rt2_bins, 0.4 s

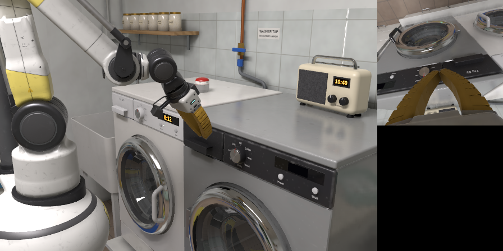R 456 -108 1138, 58 1 -82, -1 100 1, 0. Camera -195 -900 1459, 57 77 -28, 80 -60 0

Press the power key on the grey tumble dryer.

0 130 56 136 128 128 128 254
